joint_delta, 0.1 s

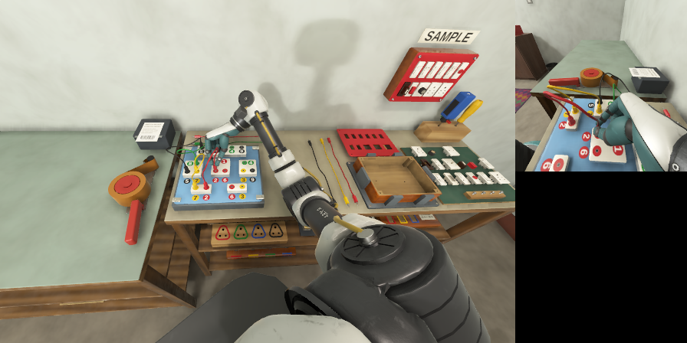R joints 39 27 88 77 -103 -10, 517 -232 93, -37 43 -82, 75 66 1, 0, tips 15 40 125, 16 56 126, 7 45 65, -10 42 58, -21 41 53. Torso joints 284. Base. Head -38 46. Camera 95 -53 578, 48 -42 -77, -61 -79 5

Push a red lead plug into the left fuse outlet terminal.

R496497491493504489500t501512496i502489496m500500499r500500499l500500498 B500500500
